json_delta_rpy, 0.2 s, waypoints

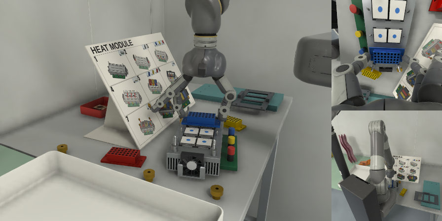R 387 145 88, 0 0 -100, 83 56 0, 87, tips 0 -56 176, 30 124 158, 0 54 178, -30 125 157. Base. Camera -67 699 361, 69 -64 -35, -68 -73 0

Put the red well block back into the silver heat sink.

{"arm": {"position": {"x": -3.0, "y": 6.5, "z": 20.5}, "rotation": {"roll": 0.0, "pitch": -0.1, "yaw": 0.0}, "thumb": {"thumb_x": 0.0, "thumb_y": -0.3, "thumb_z": -0.1}, "index": {"index_x": 0.0, "index_y": 0.8, "index_z": -0.4}, "middle": {"middle_x": 0.0, "middle_y": 0.8, "middle_z": 0.0}, "ring": {"ring_x": 0.0, "ring_y": 0.2, "ring_z": -0.2}}, "base": {"forward": 0.0, "left": 0.1, "turn_left": 0.0}}
